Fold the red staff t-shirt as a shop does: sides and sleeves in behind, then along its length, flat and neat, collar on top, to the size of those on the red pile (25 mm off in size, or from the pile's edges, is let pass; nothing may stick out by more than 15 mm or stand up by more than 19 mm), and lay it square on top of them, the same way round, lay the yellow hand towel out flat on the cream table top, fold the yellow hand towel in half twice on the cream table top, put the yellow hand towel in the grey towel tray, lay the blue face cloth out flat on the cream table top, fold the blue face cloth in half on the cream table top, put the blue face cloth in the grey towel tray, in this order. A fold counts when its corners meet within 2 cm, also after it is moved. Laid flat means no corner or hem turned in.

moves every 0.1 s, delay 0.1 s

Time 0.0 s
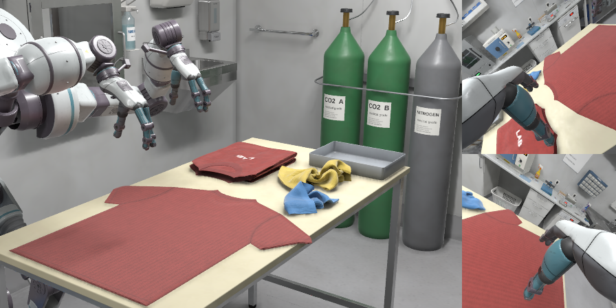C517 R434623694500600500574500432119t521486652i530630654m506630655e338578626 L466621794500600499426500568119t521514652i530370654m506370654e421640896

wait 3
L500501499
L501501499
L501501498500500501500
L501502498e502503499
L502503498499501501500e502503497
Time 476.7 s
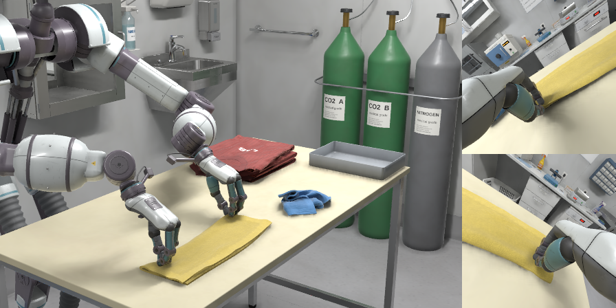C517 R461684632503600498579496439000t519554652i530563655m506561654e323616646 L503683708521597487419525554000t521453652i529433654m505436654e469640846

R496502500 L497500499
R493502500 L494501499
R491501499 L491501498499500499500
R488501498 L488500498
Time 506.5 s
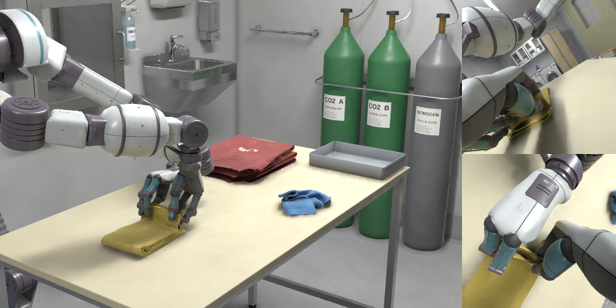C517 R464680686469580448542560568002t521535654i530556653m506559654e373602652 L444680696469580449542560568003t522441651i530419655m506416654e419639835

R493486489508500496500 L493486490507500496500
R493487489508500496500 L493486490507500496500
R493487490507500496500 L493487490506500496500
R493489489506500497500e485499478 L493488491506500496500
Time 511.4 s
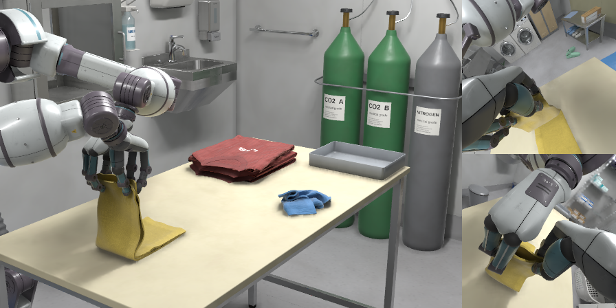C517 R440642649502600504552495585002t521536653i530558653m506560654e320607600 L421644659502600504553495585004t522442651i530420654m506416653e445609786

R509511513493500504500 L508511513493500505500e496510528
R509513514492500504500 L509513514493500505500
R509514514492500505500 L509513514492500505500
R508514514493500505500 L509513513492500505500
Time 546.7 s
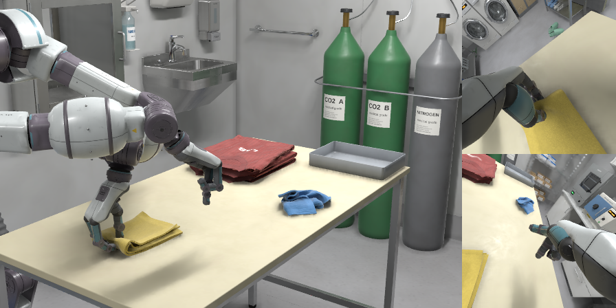C517 R484652651500600500589500545000t575605610i524573657m508554593e351598619 L425682654519595524558469575029t521469653i530418656m505420655e437625770

Rt460448487i499500499 Lt500502500m500493500
Rt456446492 Li500501500
Rt455446493
Rt453444492
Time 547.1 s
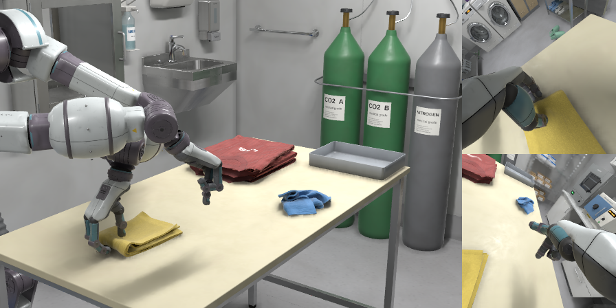C517 R484652651500600500589500545000t581607604i524572657m508554593e351598619 L424682654517596522559472576048t521476653i530408654m506407654e437625771

Rt453443491
Rt454445493
Rt454445493
Rt454445492
Rt452443492i499501499
Rt452443492
Rt454445493i500501500
Rt454445493
Rt453444492
Rt452443492
Rt452443491
Rt453445493 L500498500499500500500
Rt451443491 L500495500499500501500
Rt453445493 L501491500498499501500
Rt451443492 L501487500498499502500
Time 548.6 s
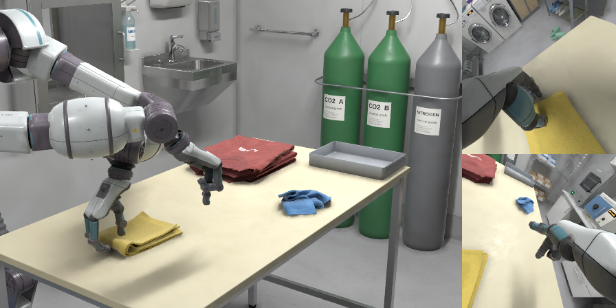C517 R484652651500600500589500545000t581607604i524572657m508554593e351598619 L424680654517596521559473576048t521476653i530408654m506407654e437625771

Rt451443491 L501484501497500503500
Rt454444489 L501481501496500503500
Rt458446485i499500499 L501481501496500503500
Rt460447484 L500482500497500503500
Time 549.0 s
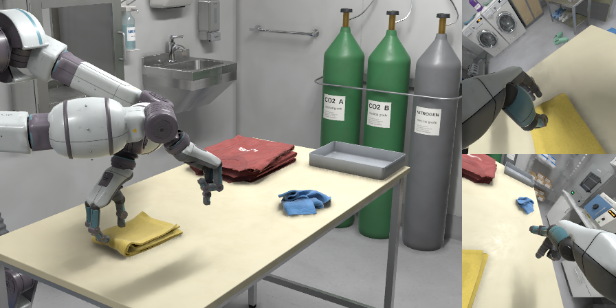C517 R484652651500600500589500545000t574604612i524574657m508554593e351598619 L424673654513598516559479578048t521476653i530408654m506407654e438624774

Rt462448485 L502485501497500503500
Rt462449486 L505487504497500502500
Rt459447487i498499499 L509489508497500502500
Rt456445491i498500499 L513489511497500503500
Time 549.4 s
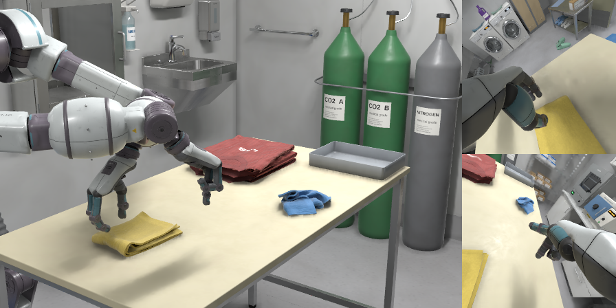C517 R484652651500600500589500545000t581607604i524572657m508554593e351598619 L426667655510599511560485579048t521476653i530408654m506407654e439623777

Rt454444492 L515490514497500503500
Rt456445493 L518491517498500502500
Rt456445493i498501499 L519493517498500502500e504494520
Rt455445493 L520495517498500502500
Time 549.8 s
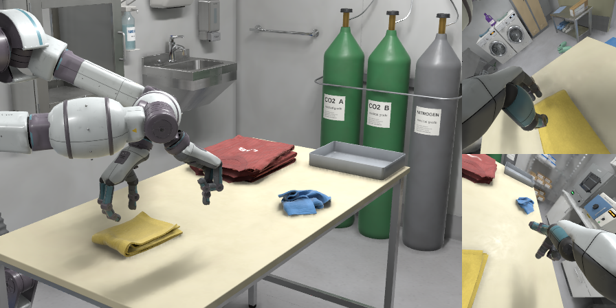C517 R484652651500600500589500545000t581608604i524572657m508554593e351598619 L432662661506600507561491579048t521476653i530408654m506407654e440622784

Rt453444492i499501499 L519497517498500502500
Rt453443492 L519499518498500502500
Rt455445493 L520500519498500502500
Rt455445493 L521500519498500501500
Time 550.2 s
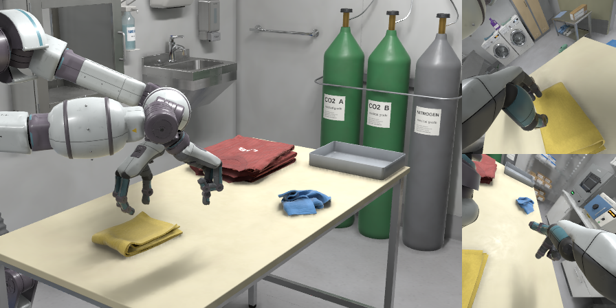C517 R484652651500600500589500545000t581607604i524572657m508554593e351598619 L441661669503600504561495579048t521476653i530408654m506407654e441621793

Rt454444492 L522501520499500501500
Rt452443492 L522501521499500501500
Rt452443491 L521500520498500501500
Rt454445493i500502500 L518500517499500501500e500495515
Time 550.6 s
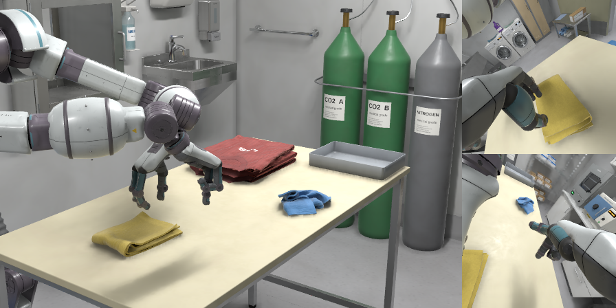C517 R484652651500600500589500545000t581607604i524572657m508554593e351598619 L450661677501600501561498579048t521476653i530408654m506407654e440620801

Rt452443492 L515500514499500501500
Rt453445493 L511500509
Rt452443492 L506501505
Rt452443491 L503500502
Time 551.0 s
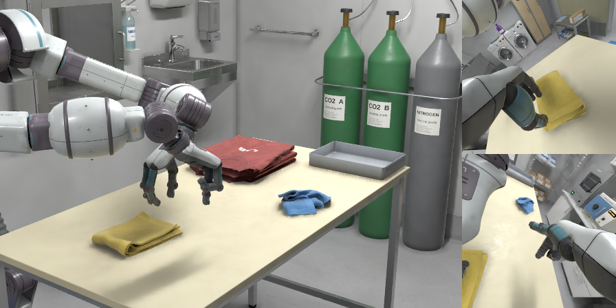C517 R484652651500600500589500545000t581607604i524572657m508554593e351598619 L456661683500600499561501579048t521476653i530408654m506407654e440619806

Rt453444492
Rt453444492
Rt453445493
Rt453445493 L500500501500499500500t500504500i500496500m500497500
Rt451443492 L500500501500498500500t500507500i500493500m500493500
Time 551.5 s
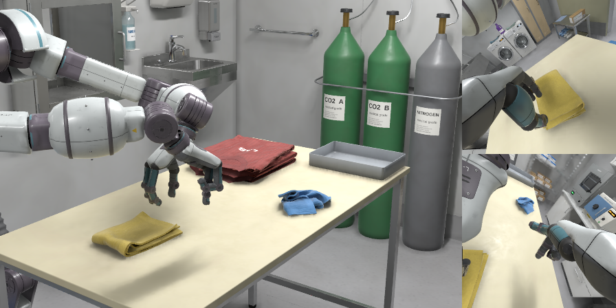C517 R484652651500600500589500545000t581607604i524572657m508554593e351598619 L456661683500600500561500579048t521477653i530408654m506407654e440619806

Rt451443491 L500500501500496501500t500510500i500490500m500490500
Rt455446490 L499501502500494501500t500510500i500490500m500490500
Rt460448486i499500499 L499501503499492500500
Rt460447484 L500501504499489500500
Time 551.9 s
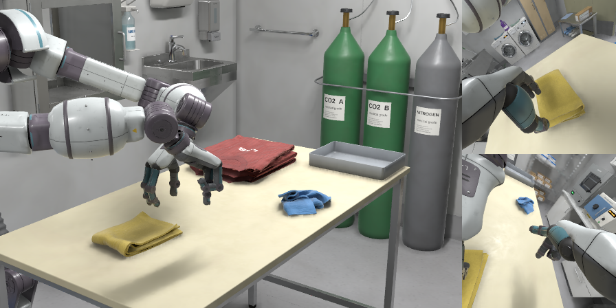C517 R484652651500600500589500545000t574604611i524573657m508554593e351598619 L456662684500600499553501585073t521488653i530395654m506395654e439619810

Rt460447484 L501501505499487500500
Rt462449485 L501502505499486500500
Rt463449486i498499499 L500503505499485500500
Rt461448488 L500502506499484500500
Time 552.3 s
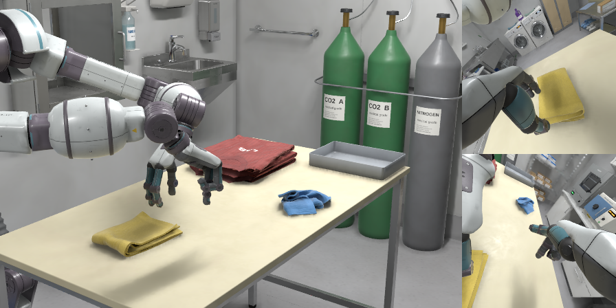C517 R484652651500600500589500545000t579606607i524573657m508554593e351598619 L456662686500600498537502593075t521489653i530395654m506394654e438620815

Rt458447493 L500502506498483500500e495496521
Rt456445493 L500503506498483500500
Rt456445493 L500502506498483500500
Rt456446494 L500503506499483500500
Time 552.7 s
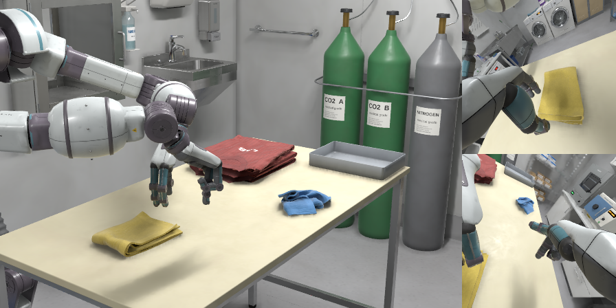C517 R484652651500600500589500545000t581608604i524572657m508554593e351598619 L456663688500600496512504599075t521490653i530395654m506394654e436618823

Rt456445494i498501499 L500503506499483500500
Rt454444492 L500503506499484500500
Rt453443492i499501499 L500504505499484500500
Rt455445493 L500503505499484500500
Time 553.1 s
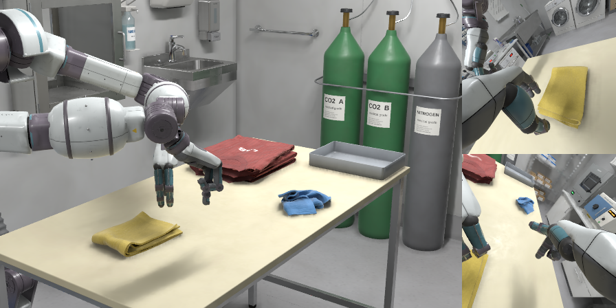C517 R484652651500600500589500545000t581607604i524572657m508554593e351598619 L456665691501600495487505599075t521490653i530395654m506394654e433619830

Rt455445493 L500504505499485500500
Rt455445492 L500504505499487500500
Rt452443492 L499505504499487499500
Rt452443492 L500506504499487499500
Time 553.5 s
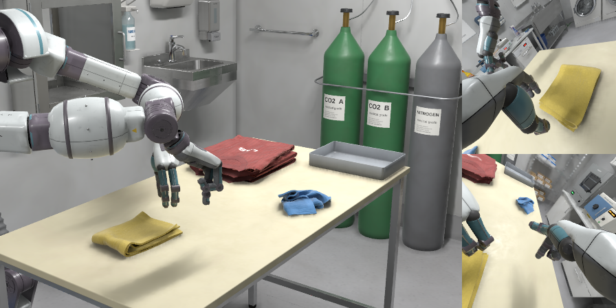C517 R484652651500600500589500545000t581607604i524572657m508554593e351598619 L457666693502600494466506594075t521490653i530395654m506394654e431620833

Rt454445493i499501500 L499507504499487499500
Rt454445493 L500508504499487499500e496506502
Rt453444492 L499509503499487499500
Rt452443492i500501499 L499510504499487499500
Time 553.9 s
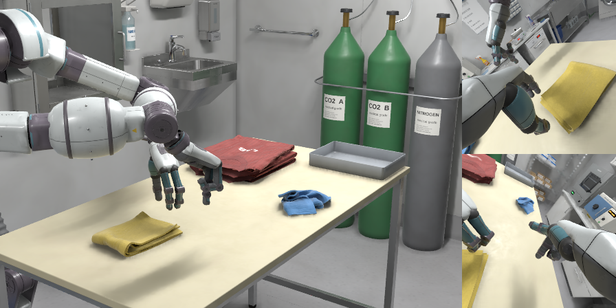C517 R484652651500600500589500545000t581607604i524572657m508554593e351598619 L457669694504600493448508585075t521490653i530395654m506394654e429624835

Rt452443491 L499510504499487498500
Rt453445493 L499511504499488498500
Rt451443492 L499510503499489498500
Rt453445493 L499510503499489499500
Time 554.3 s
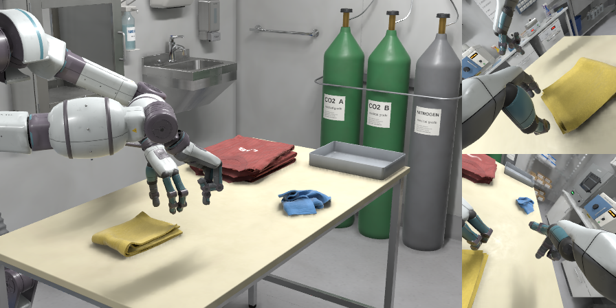C517 R484652651500600500589500545000t581607604i524572657m508554593e351598619 L456674696507599492433511573075t521490653i530395654m506394654e426629835

Rt456446491 L499509502499491499500
Rt458446485i499501499 L500508502500492499500
Rt460448487i499500499 L500506502500494499500
Rt456446492 L500504501500496499500
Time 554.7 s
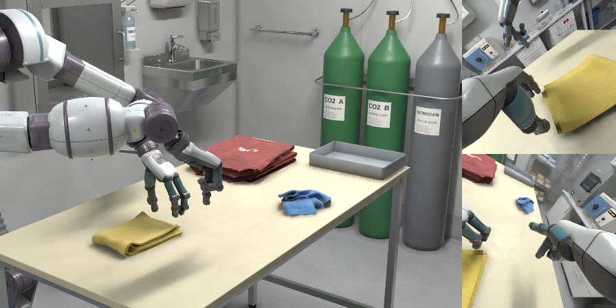C517 R484652651500600500589500545000t581607604i524572657m508554593e351598619 L456677697510599492424513563075t521490653i530395654m506394654e423633834

Rt456446493i498500499 L499502500500498499500
Rt454444492i498501499 L500501500
Rt453443492i499501499
Rt455445493
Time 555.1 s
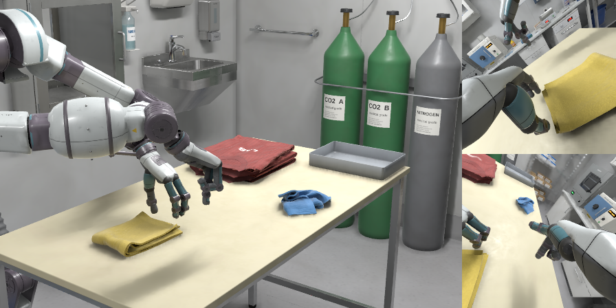C517 R484652651500600500589500545000t581607604i524572657m508554593e351598619 L456678697511599492422514561075t521490653i530395654m506394654e422635834

Rt455445493
Rt455445492 L499500500
Rt453443492 L499501500500499500500
Rt453443492 L498503501
Rt454445493 L498504501499499499500
Rt454445493 L498504501499499499500
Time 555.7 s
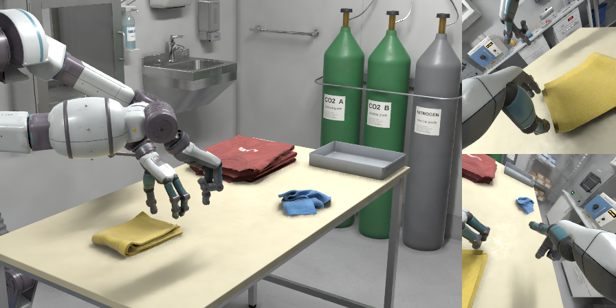C517 R484652651500600500589500545000t581607604i524572657m508554593e351598619 L456679697511599492422514561075t521490653i530395654m506394654e422636834

Rt453444492i500501500 L498505501
Rt452443492 L498504500500499500500
Rt452443491 L498504499
Rt453445493 L498504498
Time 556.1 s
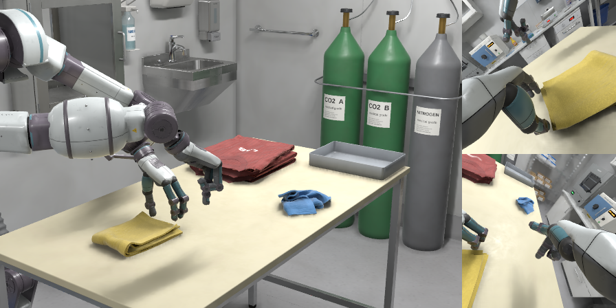C517 R484652651500600500589500545000t581607604i524572657m508554593e351598619 L455681698512599491421515559075t521490653i530395654m506394654e421637834

Rt451443491 L498504498
Rt453445493 L497503498
Rt452443492 L498503498
Rt451443491 L499503498
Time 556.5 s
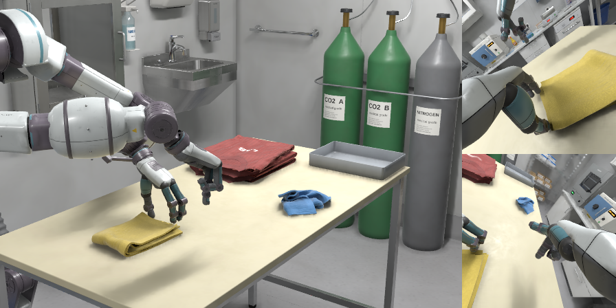C517 R484652651500600500589500545000t581607604i524572657m508554593e351598619 L454682697512599491421515559075t521490653i530395654m506394654e421638833

Rt451443492 L500503499501500501500
Rt453445493 L500503499502500503500e504497496
Rt455446490 L501502499503500504500e506496494
Rt460448487i499500499 L502502499503500504500
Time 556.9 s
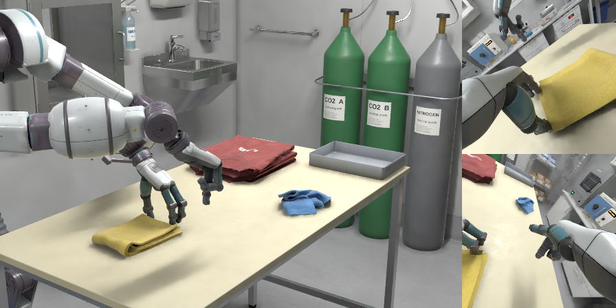C517 R484652651500600500589500545000t575604611i524573657m508554593e351598619 L454684696509599493420511559075t521489653i530395654m506394654e422638831

Rt461448485 L501502499503500504500
Rt460448488 L501501499502500503500
Rt455444491
Rt456446494i498500499
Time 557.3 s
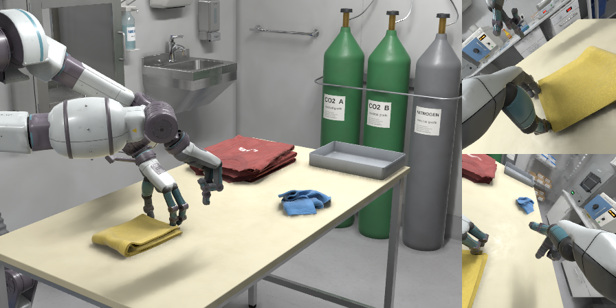C517 R484652651500600500589500545000t581607604i524572657m508554593e351598619 L454684696504600497420505560075t521490653i530395654m506394654e423637830

Rt456445493i498501499
Rt456446493 Li500500501
Rt454444492i499501499
Rt453443492
Rt455445493 Li499499500
Rt455445492 Lt501500501
Rt454445493 L500501500
Rt454445493
Rt452443491 L500502500
Rt454445493 Lt500499500i501500500m500501500
Rt454445493i500501500 L500501500t500495500i500503500m500502500
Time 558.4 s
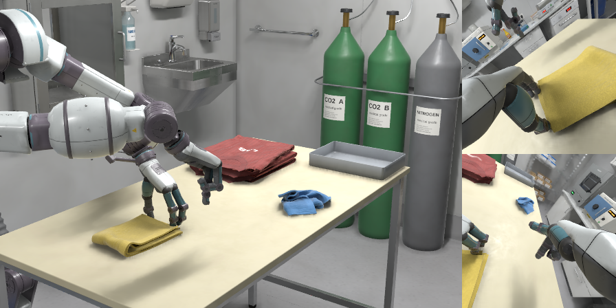C517 R484652651500600500589500545000t581607604i524572657m508554593e351598619 L454684696504600496420506560074t521489654i529394655m506394654e423638830

Rt454444492 Lt500491500i500505500m500504500
Rt453445493 Li500505500
Rt452443492 Lt500495499i500505499m500503499
Rt452443492 Lm500503499
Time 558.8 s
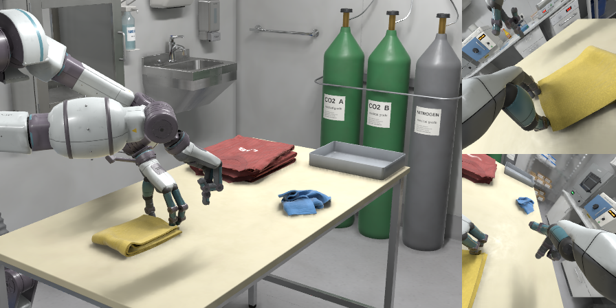C517 R484652651500600500589500545000t581607604i524572657m508554593e351598619 L454684696504600496420506560063t521482654i530398655m506398654e423638830

Rt453445493 Li500503500m500504500
Rt453444492
Rt453445493 L500501500t500501500i500502500
Rt451443491 Lm500501500
Rt451443492 Lt500502500i501500500m500499500
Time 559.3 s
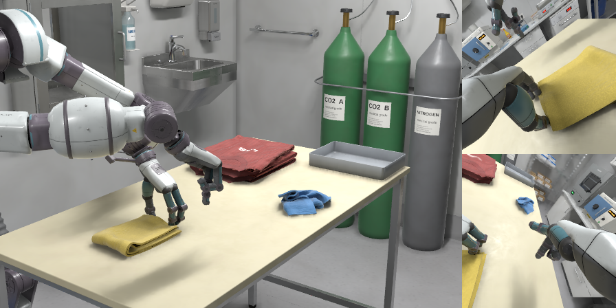C517 R484652651500600500589500545000t581607604i524572657m508554593e351598619 L454684696504600496420506560059t521481653i530401654m506402654e423638830

Rt453445493 L501501499t500508501i500494501m500493501
Rt456446490 L502501498t500514500i500488500m500486500
Rt460447486i499500499 L503501497t500514500i500487500m500487500
Rt459448488i499500499 Lt500511500i500489500
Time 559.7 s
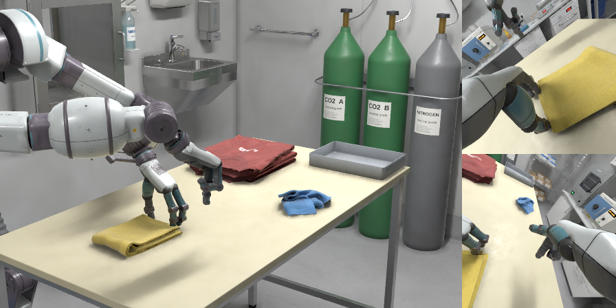C517 R484652651500600500589500545000t579606607i524573657m508554593e351598619 L454684696504600496420506560078t521491653i530393655m506392655e423638829

Rt454444490i499500499 L502501498t500505500i500493500
Rt456446493 L502501499t500501500m500499500
Rt455445493
Rt455445493 Lt500497500i500501500m500502500
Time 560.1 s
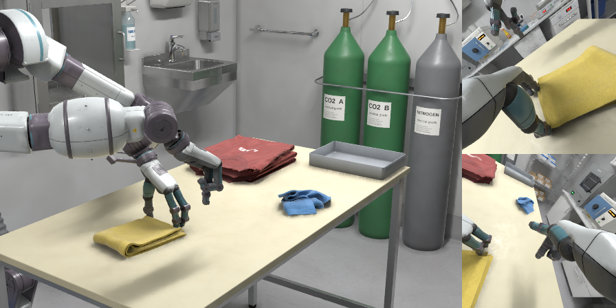C517 R484652651500600500589500545000t581608604i524572657m508554593e351598619 L455685695504600496420506560091t521498653i530385655m506387654e423638829

Rt453444492 Lt501493500i500504500m500503500
Rt453443491 Lt501490501i500506501m500504500
Rt454445493 Lt500493500i500505500m500504500
Rt454445492 L500501500t500497500i500504500
Rt454445493 Lt500501500m500502500
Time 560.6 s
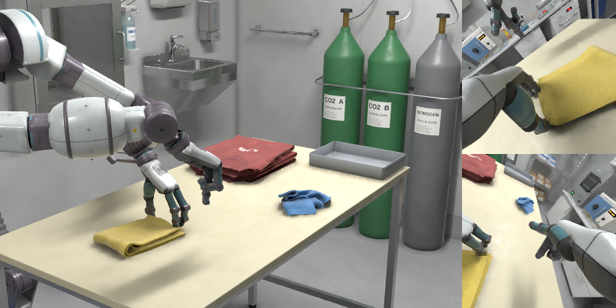C517 R484652651500600500589500545000t581607604i524572657m508554593e351598619 L455685695504600496420506560078t522489654i530389655m506392654e423638829

Rt454445493i499501500 Lt500501500i500502500m500502500
Rt452443491 L500500500t500501500
Rt454445493 L500499500t500501500
Rt453445493i500500499 L501498501
Rt454444492 L502496502t500501500i500501500
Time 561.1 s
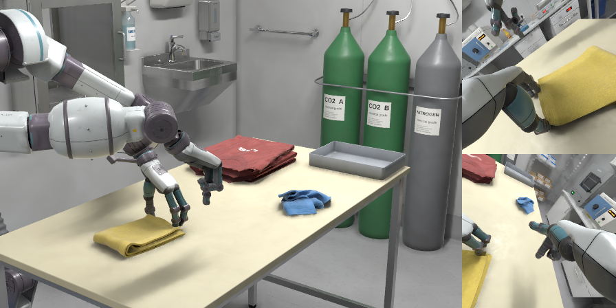C517 R484652651500600500589500545000t581607604i524572657m508554593e351598619 L455684695504600496420506560077t522490654i530390655m506394654e423638829

Rt453445493i500501499 L502494502
Rt452443492 L502492502t500501500
Rt451443492 L503491503
Rt453445493 L504489505
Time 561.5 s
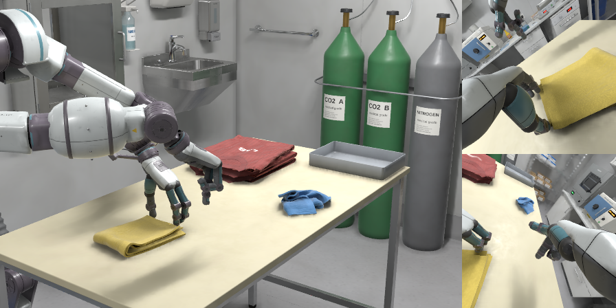C517 R484652651500600500589500545000t581607604i524572657m508554593e351598619 L456682696504600497420505560078t521491654i530391655m506394654e424637829

Rt456446490 L504487506t500505500i500497500m500494500
Rt460448486 L504486506t500507500i500496500m500493500
Rt459448488i499500499 L503491504
Rt455444490
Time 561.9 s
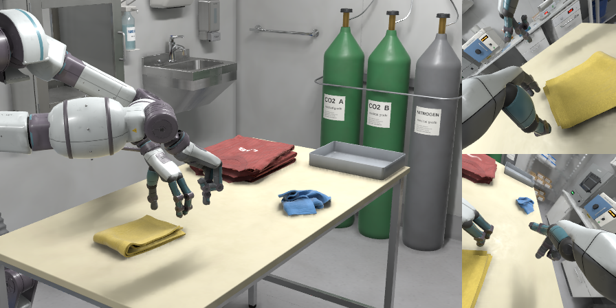C517 R484652651500600500589500545000t581607604i524572657m508554593e351598619 L458676699504600496420505560088t521497654i530387655m506388654e425633832

Rt456445492i498500499
Rt456446493 Lt500499500i500502500m500503500
Rt455445493i499501499 L500499500500502500500t500496500i500506500m500507500
Rt453443492 L501498500499504499500t500492500i500509500m500510500
Rt453444492 L502498500498506499500t500491500i500510500m500510500
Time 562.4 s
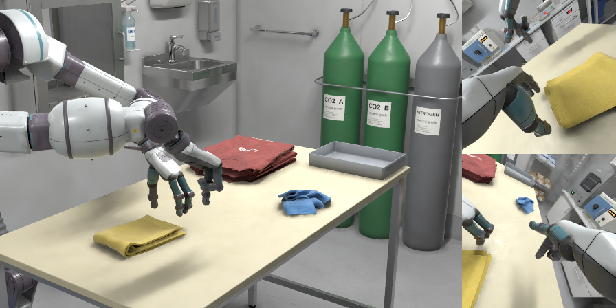C517 R484652651500600500589500545000t581608604i524571657m508554593e351598619 L458676698504600496421506561083t521495654i530391655m506392654e425633832

Rt455445493 L502498500498509499500t500491500i500510500m500510500
Rt455445493 L503497500497511498500t500491500i500510500m500510500
Rt454444492 L504496500496512498500t500491500i500505500m500505500
Rt452443492 L504496500496513499500t500491500i500505500m500504500
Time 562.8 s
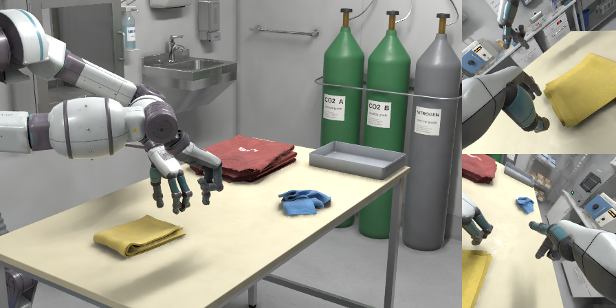C517 R484652651500600500589500545000t581608604i524571657m508554593e351598619 L459674698506599492431510571058t522484654i530404655m506405654e425630836

Rt452443491 L505496500496513499500t500499500
Rt454445493i500501500 L504497500496513498500i500501500m500501500
Rt452443492 L504497500497513498500t500499500i500501500m500501500
Rt453445493 L504497500496514498500t500495499i500503500m500501500
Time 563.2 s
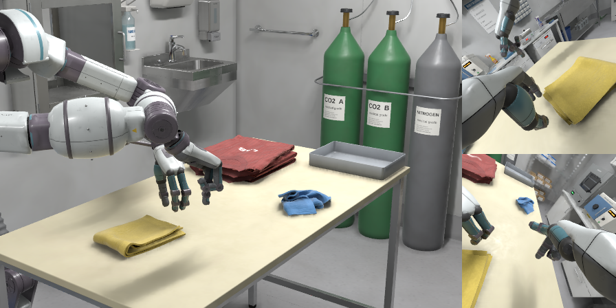C517 R484652651500600500589500545000t581607604i524571657m508554593e351598619 L461673698507599486447516583052t521480654i530407655m506407654e425625841

Rt452443492 L504497500496514499500t500489498i500507499m500503499
Rt452443491 L505497500496513499500t500499500i500500499m499500500
Rt453444492 L505496499496514498500t500502500i500497500m500499500
Rt453444492 L505498500496515498500
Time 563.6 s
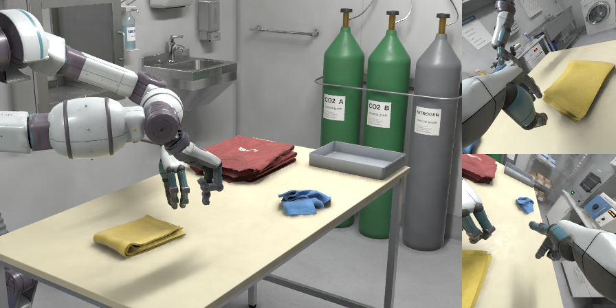C517 R484652651500600500589500545000t581607604i524571657m508554593e351598619 L463671697506598479465522591044t521474653i530410654m505409654e426620844

Rt453445493 L505498500495515499500
Rt453445493 L505499499495515499500
Rt451443492 L505499498495514499500e504494498
Rt451443491 L505500498495513499500
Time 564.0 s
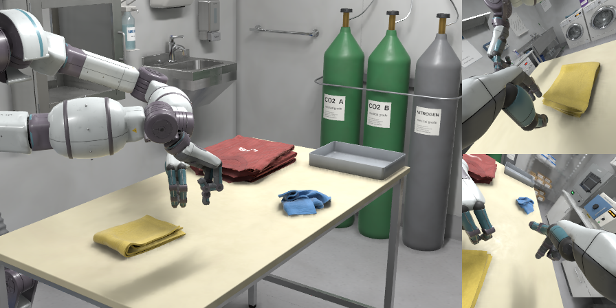C517 R484652651500600500589500545000t581607604i524571657m508554593e351598619 L465670697504596472487529595048t521476653i530408655m506408654e427616845

Rt455446490 L504502497495513500500
Rt460448486i499500499 L504503496494513500500
Rt460447484 L503503496495512501500
Rt460447484 L503504497495510501500
